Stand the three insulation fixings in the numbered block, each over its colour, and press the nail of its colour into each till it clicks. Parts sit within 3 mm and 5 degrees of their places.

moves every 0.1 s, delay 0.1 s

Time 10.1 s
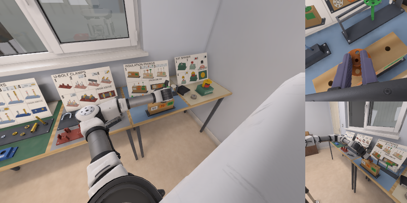C543 R518630397499568574600500501016e437590316

R500517499
hold
R500502500
hold
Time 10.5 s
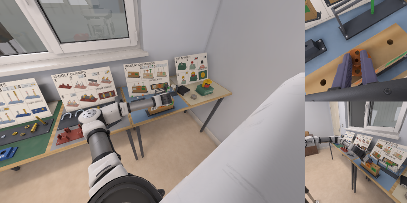C543 R518634397499567574600500501016e437592316

R500501500
R500501500500500500516
hold
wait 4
R500499500
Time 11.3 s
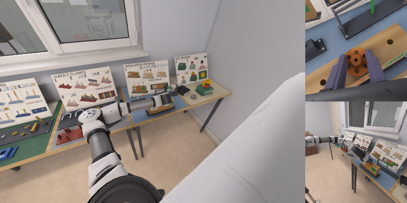C543 R518635397499567574600500501032e437592316

R500489501
R501478504
R507477518500499500500
R513485535e523488517
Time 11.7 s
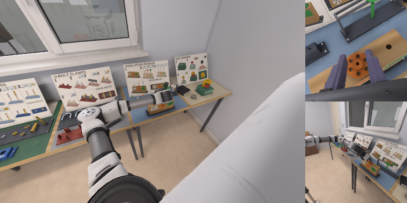C543 R519628400499567574600500502032e438589318

R517494546500498500500
R518499550
R519502551501498500500
R519502551
